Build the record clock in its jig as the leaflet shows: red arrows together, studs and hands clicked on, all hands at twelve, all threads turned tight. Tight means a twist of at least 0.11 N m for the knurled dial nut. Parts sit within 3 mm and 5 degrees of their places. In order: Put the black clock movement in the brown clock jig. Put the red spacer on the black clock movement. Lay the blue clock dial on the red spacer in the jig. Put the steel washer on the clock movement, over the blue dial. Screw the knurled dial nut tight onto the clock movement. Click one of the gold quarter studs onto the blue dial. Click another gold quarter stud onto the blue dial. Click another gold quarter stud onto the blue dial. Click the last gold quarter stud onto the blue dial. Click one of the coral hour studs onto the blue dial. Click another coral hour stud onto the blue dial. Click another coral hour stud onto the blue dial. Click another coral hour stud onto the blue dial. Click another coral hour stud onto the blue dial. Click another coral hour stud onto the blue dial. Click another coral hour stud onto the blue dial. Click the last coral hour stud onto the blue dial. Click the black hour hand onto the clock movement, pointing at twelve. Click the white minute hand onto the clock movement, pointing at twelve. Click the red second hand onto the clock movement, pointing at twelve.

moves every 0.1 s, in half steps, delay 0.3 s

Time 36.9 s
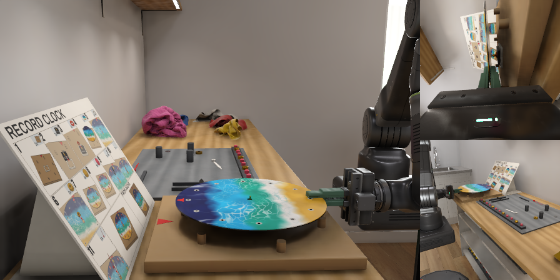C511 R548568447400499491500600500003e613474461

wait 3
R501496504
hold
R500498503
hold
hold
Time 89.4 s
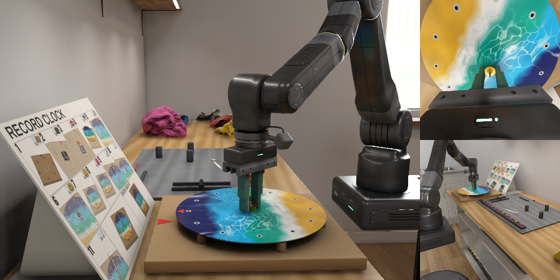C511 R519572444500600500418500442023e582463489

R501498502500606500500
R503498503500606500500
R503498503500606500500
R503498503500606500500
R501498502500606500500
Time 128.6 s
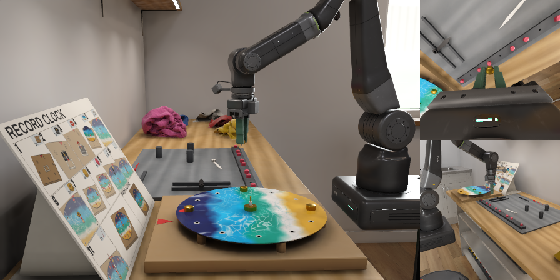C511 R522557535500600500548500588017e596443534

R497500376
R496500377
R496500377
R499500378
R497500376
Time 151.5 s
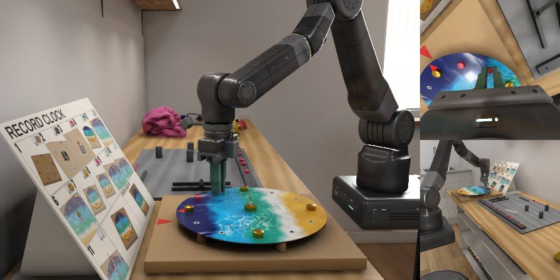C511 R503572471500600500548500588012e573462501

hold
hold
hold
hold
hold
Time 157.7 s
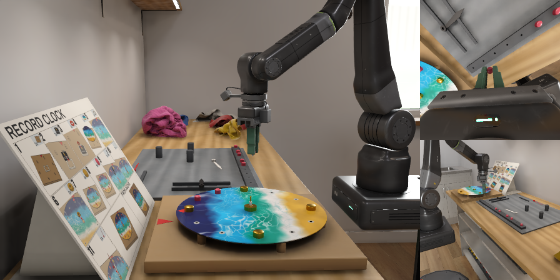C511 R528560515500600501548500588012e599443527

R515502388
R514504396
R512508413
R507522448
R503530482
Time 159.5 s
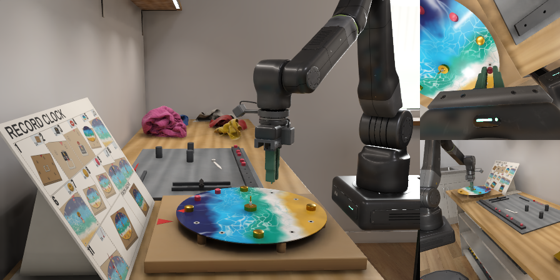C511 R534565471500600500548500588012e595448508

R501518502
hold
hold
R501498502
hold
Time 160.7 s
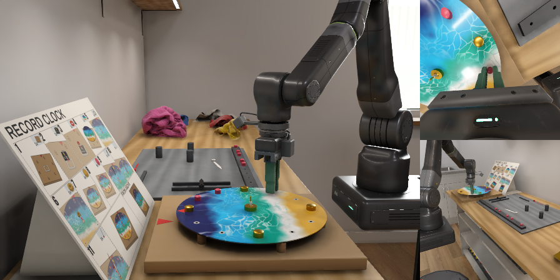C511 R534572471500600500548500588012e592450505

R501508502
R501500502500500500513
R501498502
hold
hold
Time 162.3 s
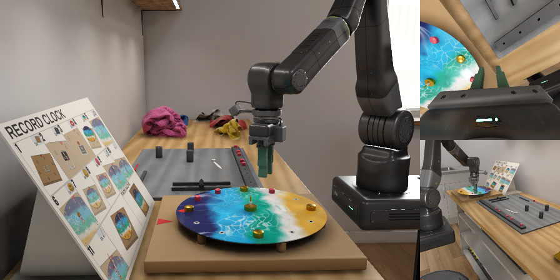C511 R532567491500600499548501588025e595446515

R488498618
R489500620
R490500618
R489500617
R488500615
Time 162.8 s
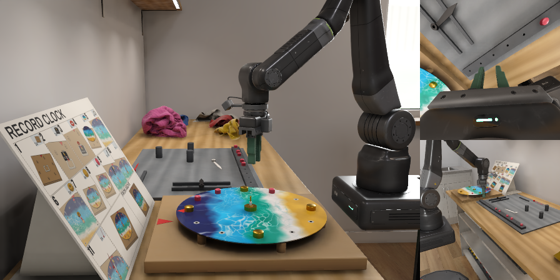C511 R529567523500600499548501588025e595444528

R489502607
R490506593
R494518556
R499530521
R501522504
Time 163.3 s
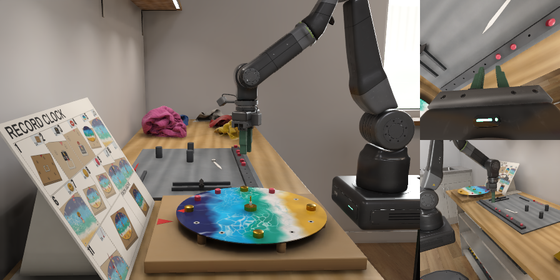C511 R526568554500600499548501588025e592445538

hold
hold
hold
hold
hold
R500500497
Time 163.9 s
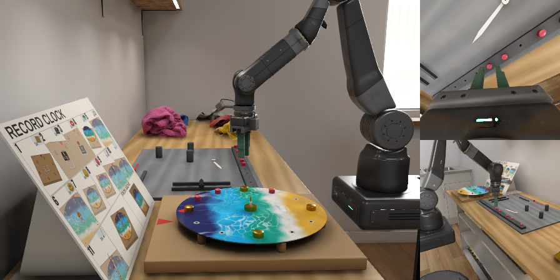C511 R525572559500600500548500588025e587446541

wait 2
R502498499
hold
R502502499
R502514499
R504528499
R504530499
R502522499
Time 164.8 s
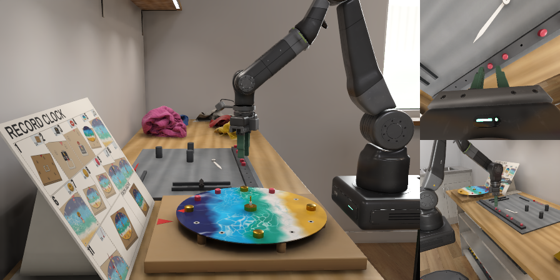C511 R525573558500600500548500588025e586447541

R502510499
R503502500
hold
R500500500500500500483
hold
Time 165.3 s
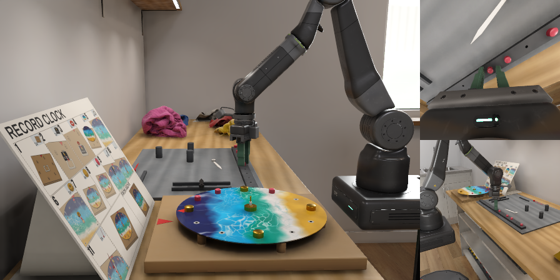C511 R525579558500600500548500588025e582449541

R502498499
hold
R503498500
hold
hold
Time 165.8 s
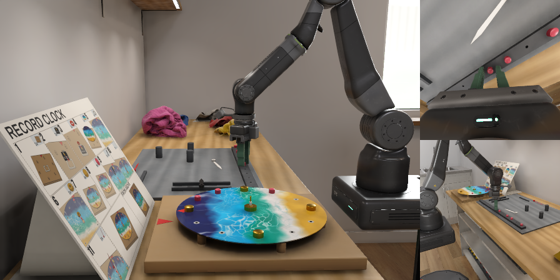C511 R525579558500600500548500588025e582449541

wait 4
R502500499500500500490
hold
hold
R502478499
R502454496
R506432479
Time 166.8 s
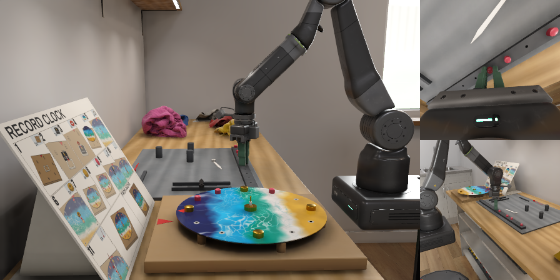C511 R525579558500600500548500588012e582449541

R510420456
R517436422
R522464394
R525484382
R525496379
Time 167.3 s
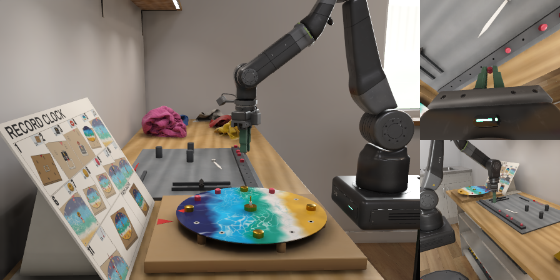C511 R526565553500600500548500588012e593444539

R527500378
R527500378
R527500378
R524502377
R524502377
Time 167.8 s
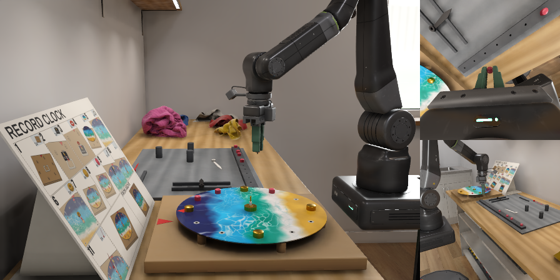C511 R534560518500600501548499588012e604442529

R526502376
R526500376
R524500380
R523502389
R522508403
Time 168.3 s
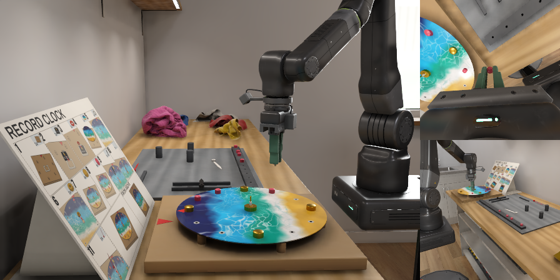C511 R541560484500600501548500588012e604443517

R514522437
R505532475
R500522497
R500508503
hold
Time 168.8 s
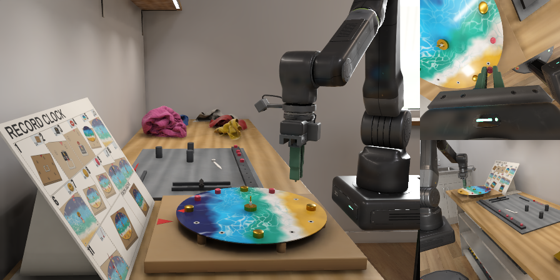C511 R546562460500600501548500588012e602447507

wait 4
R500498503
hold
hold
hold
R503514503
R503530503
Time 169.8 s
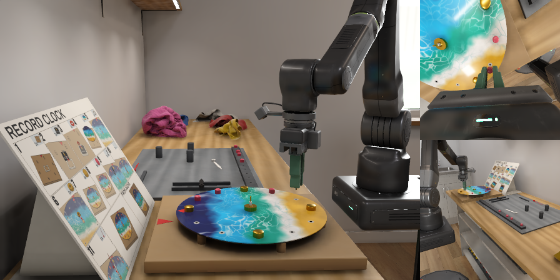C511 R545565460500600500548500588012e601448505

R501530502
R501520502
hold
R501500502
hold
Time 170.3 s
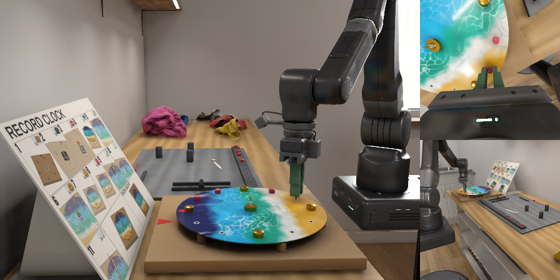C511 R546571460500600500548500588012e599449503

hold
R501506502
R501512502
R501514502
R501518502
hold
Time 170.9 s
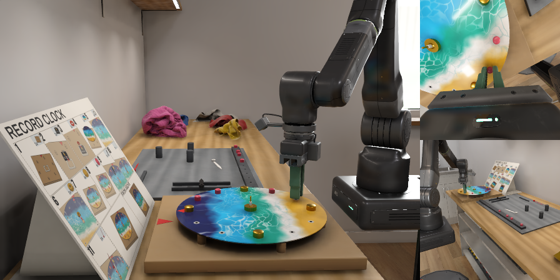C511 R546572460500600500548500588012e599450502

hold
R501508502
R501500502502502499513
R501498502
hold
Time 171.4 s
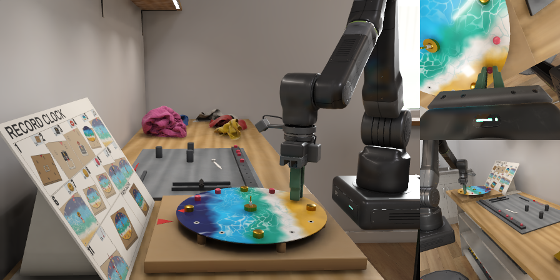C511 R546572460500600500548501588012e598450501

hold
hold
hold
hold
hold
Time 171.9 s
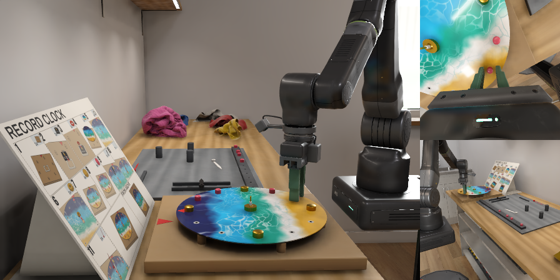C511 R546572460500600500548500588025e598450501

R501480504
R500462513
R492462545
R486472578
R482484602
R480494614
R478500619
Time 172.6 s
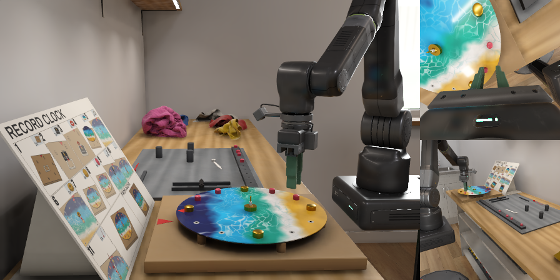C511 R544566466500600500548500588025e601447506

R479500620
R480500619
R480500619
R479500620
R479500620
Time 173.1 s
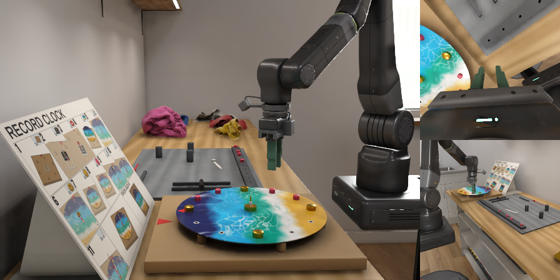C511 R538565498500600500548500588025e602443521

R478500619
R478500619
R479500620
R479500620
R478500619
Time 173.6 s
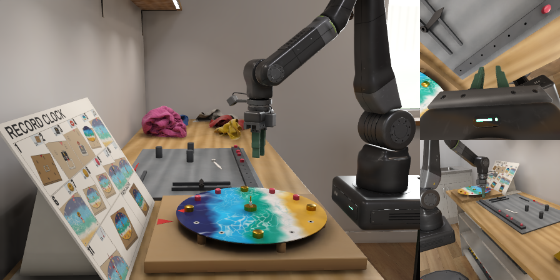C511 R532565530500600499548500588025e600442531

R480502614
R484512598
R486522575
R490532542
R497534515
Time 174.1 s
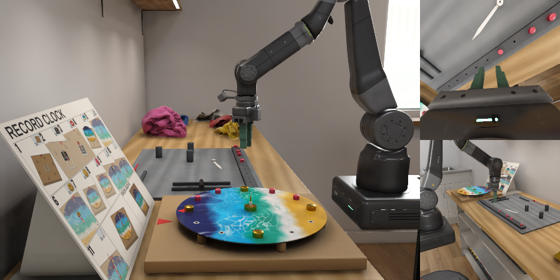C511 R527565562500600499548500587025e593444541

R501522502
hold
hold
hold
hold
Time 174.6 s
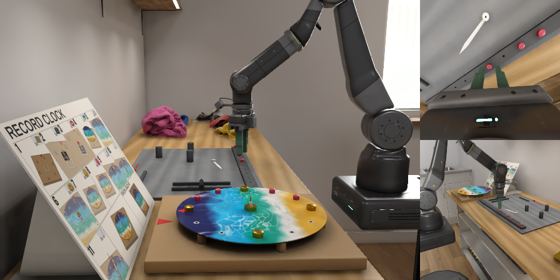C511 R525572570500600500548500588025e585447546

hold
R502500499
hold
R502498499
R502498499
hold
R502502499
R503514497
R503528497
R502530499
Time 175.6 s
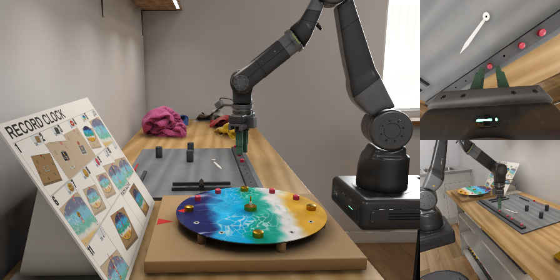C511 R525572570500600500548500588025e585447545

R502522499
R503510500
hold
R502500499
R502500499498500501483
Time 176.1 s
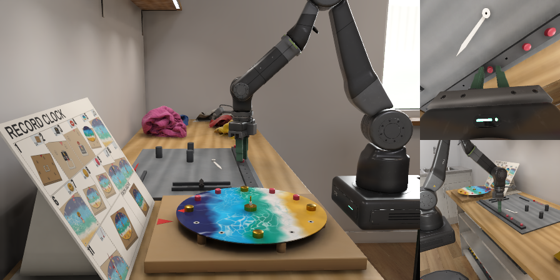C511 R525578569500600500548500588025e581449546

hold
hold
hold
hold
hold
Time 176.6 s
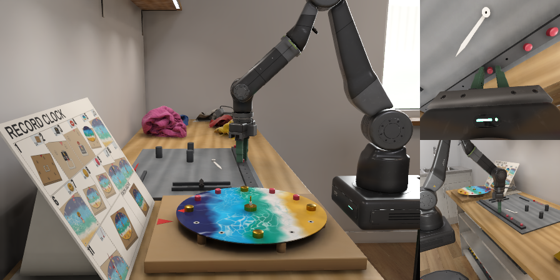C511 R525579569500600500548501588015e580450546

R502478499
R503454495500500500490
R507430477
R508420452
R513436420
R517464394
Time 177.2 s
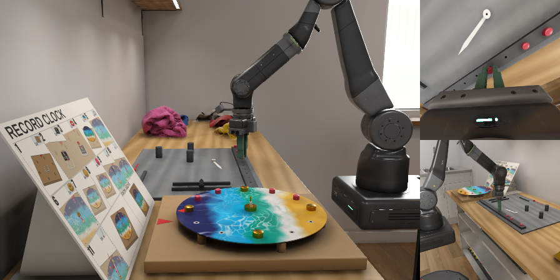C511 R525572568500600500548501587013e588446544

R518484380
R519496377
R520500376
R520502376
R517500375
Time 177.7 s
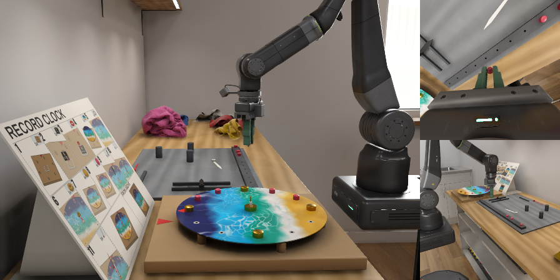C511 R529560543500600500548500588012e600442535

R517500375
R519500374
R520502376
R519502377
R519500377
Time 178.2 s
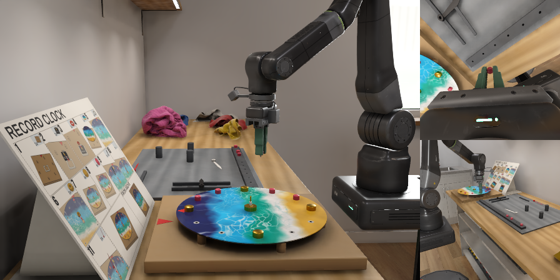C511 R534560512500600501548500588012e603442527

R517500375
R517500375
R519502377
R519502377
R519500377
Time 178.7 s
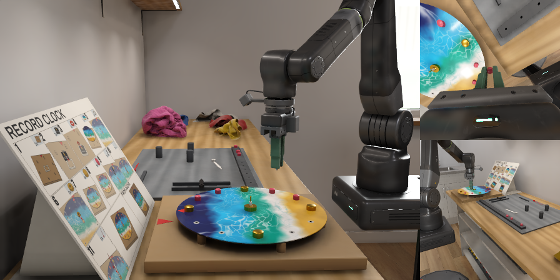C511 R539560477499600500548500587012e602445515

R517500378
R516502387
R513506402
R508520440
R505532478
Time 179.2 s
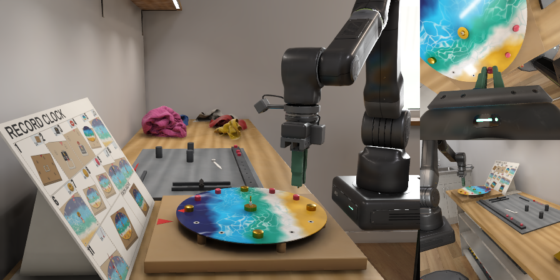C511 R544560443500600500548500587012e600451497

R503522497
hold
hold
hold
hold
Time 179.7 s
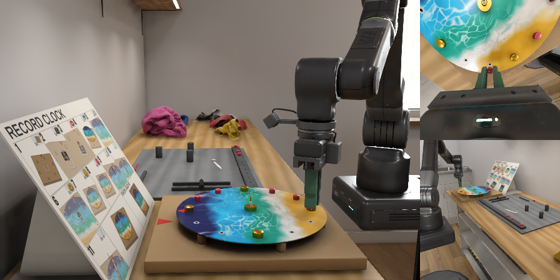C511 R546565429500600500548500588012e598457487

hold
R500500503
hold
R500498503
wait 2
R501514502
R503530500
R502530499
R501518502
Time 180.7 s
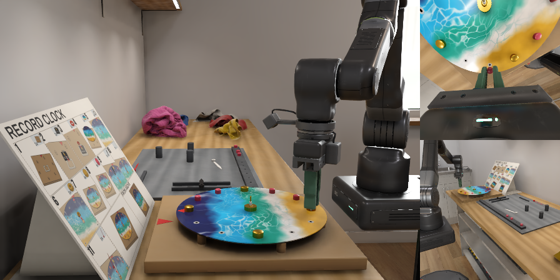C511 R546565429500600500548500588012e598457487

R500508503
hold
R501498502
hold
hold
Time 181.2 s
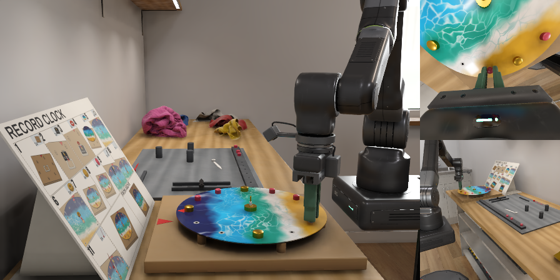C511 R546572429500600500548500588012e597459485

hold
R503506503
R503512503
R503514503
R501518504
R501518504
hold
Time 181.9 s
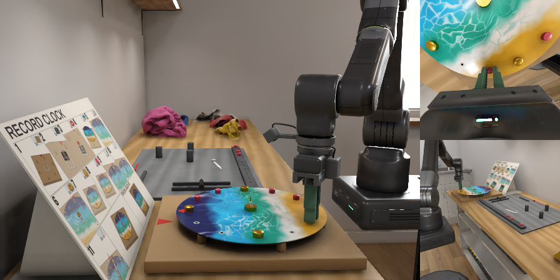C511 R546572429499600499548501588012e597459484

R503508503
R503500503502500499513
hold
hold
hold
hold
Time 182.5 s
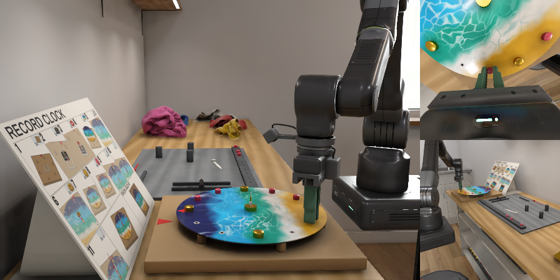C511 R546572429500600500548500588012e597459484

hold
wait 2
R501478504
R499460511
R496460542
R492472579
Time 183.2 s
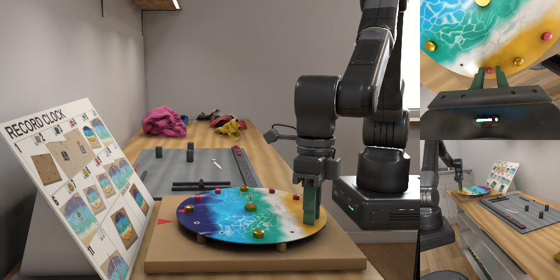C511 R546572429500600500548500588025e596459484

R486484604
R485494615
R486500619
R486500619
R486498619
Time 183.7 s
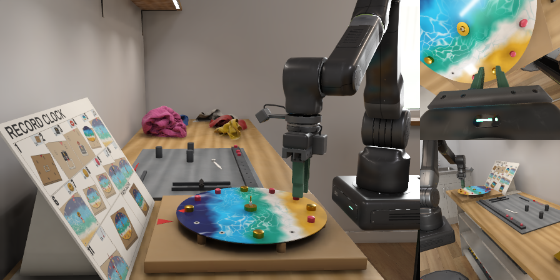C511 R543565447500600499548501588025e599452496

R485498621
R485500621
R485500621
R485498621
R486498619
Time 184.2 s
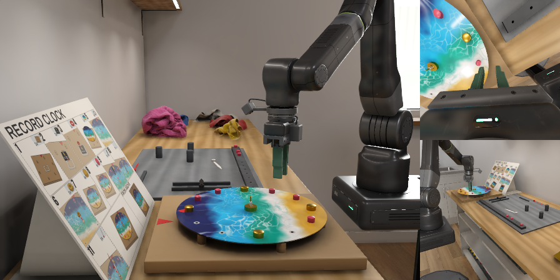C511 R539565483500600499548501588025e600445516

R486500619
R485500621
R485498621
R485498621
R485500621
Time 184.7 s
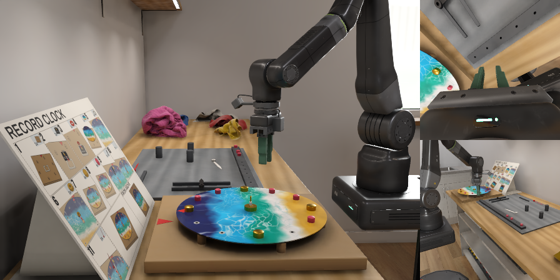C511 R535565513500600499548501588025e601443526

R483500619
R482500620
R483500622
R485498621
R483498619
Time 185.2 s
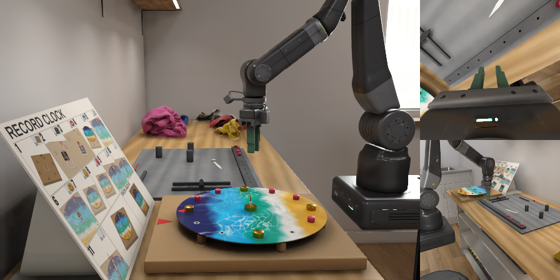C511 R531565546500600499548501588025e598443536

R483500619
R485502615
R487510598
R489522576
R493532542
